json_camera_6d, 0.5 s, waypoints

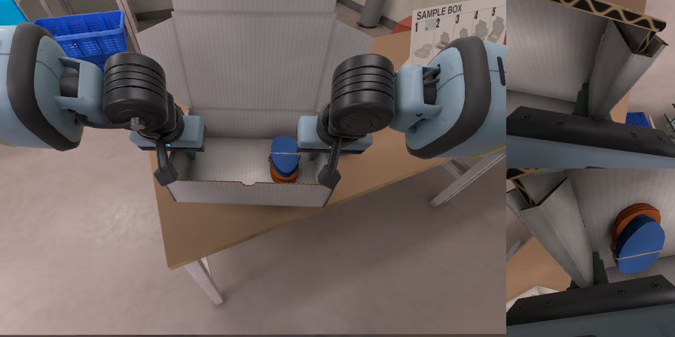R 132 -28 473, 2 28 96, -100 -4 3, 9. L -138 -31 479, 2 29 96, -100 -3 3, 9. Base. Head 0 52. Camera 485, 0 -62 -78
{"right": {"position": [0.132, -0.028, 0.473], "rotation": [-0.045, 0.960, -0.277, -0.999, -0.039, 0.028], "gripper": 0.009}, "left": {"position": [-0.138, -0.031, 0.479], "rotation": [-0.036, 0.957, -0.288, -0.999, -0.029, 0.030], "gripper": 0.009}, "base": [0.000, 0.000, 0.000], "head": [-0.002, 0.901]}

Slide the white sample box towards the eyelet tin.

{"right": {"position": [0.132, -0.028, 0.474], "rotation": [-0.048, 0.959, -0.281, -0.999, -0.041, 0.032], "gripper": 0.000}, "left": {"position": [-0.139, -0.032, 0.479], "rotation": [-0.030, 0.959, -0.281, -0.999, -0.025, 0.024], "gripper": 0.000}, "base": [0.077, -0.082, 0.103], "head": [-0.002, 0.902]}
